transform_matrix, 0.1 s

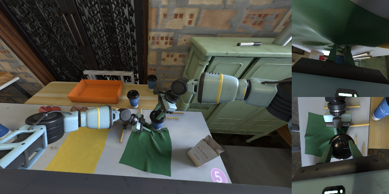R 493 -45 168, -9 42 -90, 98 21 0, 52. L 474 3 17, -1 -71 -71, 100 -1 0, 23. Base. Head 3 45. Camera 161 4 628, 71 4 -71, 5 -100 0
right matrix: -0.192 0.978 -0.086 0.493 0.882 0.211 0.421 -0.045 0.430 0.005 -0.903 0.168; gripper: 0.052
left matrix: 0.010 1.000 -0.007 0.474 0.708 -0.012 -0.706 0.003 -0.706 0.002 -0.708 0.017; gripper: 0.023
base: 0.000 0.000 0.000
head: 0.054 0.786

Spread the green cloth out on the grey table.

right matrix: -0.193 0.977 -0.086 0.493 0.884 0.211 0.418 -0.046 0.427 0.004 -0.904 0.163
left matrix: 0.010 1.000 -0.007 0.473 0.708 -0.012 -0.706 0.003 -0.706 0.002 -0.708 0.014; gripper: 0.017
